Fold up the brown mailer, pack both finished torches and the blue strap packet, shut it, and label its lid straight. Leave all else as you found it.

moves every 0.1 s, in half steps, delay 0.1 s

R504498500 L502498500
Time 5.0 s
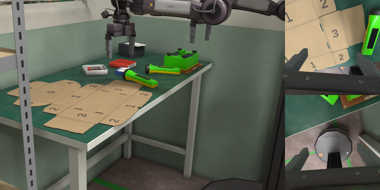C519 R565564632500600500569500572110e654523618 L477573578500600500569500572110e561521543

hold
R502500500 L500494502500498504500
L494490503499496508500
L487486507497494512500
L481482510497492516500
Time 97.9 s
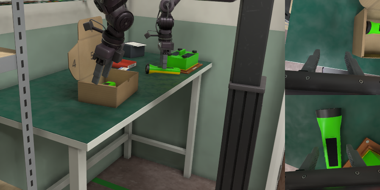C519 R527603655500600500489500599062e574476665 L464577510471594520537492593056e486482425

R502516498 L502500498
R502508498
hold
R500498500
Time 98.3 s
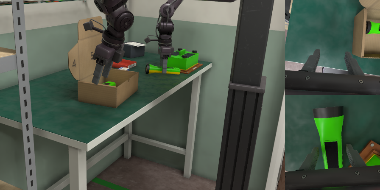C519 R527608655500600500489500599062e571478665 L464577510471594520537492593056e486482425

hold
R500498500500500500474
hold
R502498498
hold
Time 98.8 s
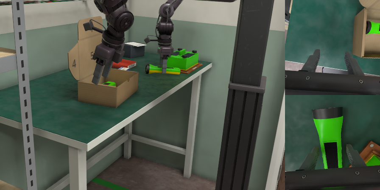C519 R527608655500600500489500599049e571478665 L464577510471594520537492593056e486482425

hold
hold
R502494498
R504474496
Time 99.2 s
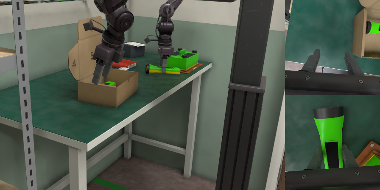C519 R527608655500600500489500599040e571478665 L464577510471594520537492593056e486482425

R505450492
R498428476
R488416457500498500500
R477420442502494500500
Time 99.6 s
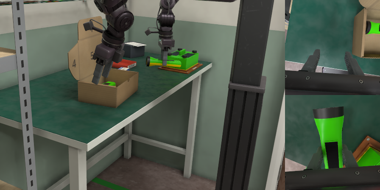C519 R527595651500600500489500599040e578474665 L464577510471594519537492593056e486482425

R468432433500490500500
R459452422500482498500
R454470413500474498500
R450486409500468500500
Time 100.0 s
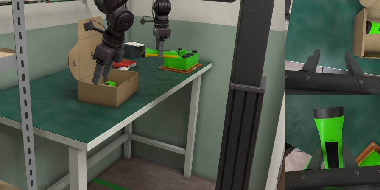C519 R518582636500600500478500598040e576473665 L464577510471594520537492593056e486482425

R450494409500466500500e396514495
R450498409498464500500e389514484
R450498409500464502500e392518474
R452498409500464502500e395516466
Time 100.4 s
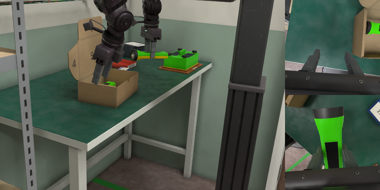C519 R507581616500600500453500588040e554476664 L464577510471594520537492593056e486482425

R450498409500464500500
R450498411498466500500
R450498411498464500500
R450496411500464502500
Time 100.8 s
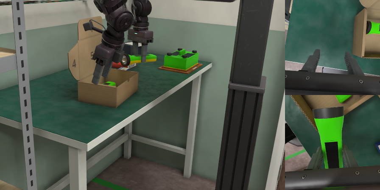C519 R495581595500600500430500572040e531480655 L464577510471594520537492593056e486482425

R452496411500464502500e416506426
R452498409500464500500e423502423
R450500413500466500500e433506420
R453514419500468502500e445512421
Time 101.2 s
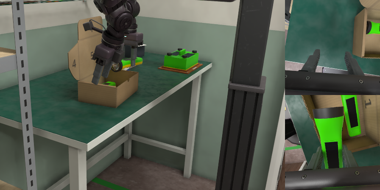C519 R483581575500600500413500550040e512482639 L464577510471594520537492593056e486481425

R460534432498472502500e459518426
R475564462498484500500
R489588491
R498584504500500502500
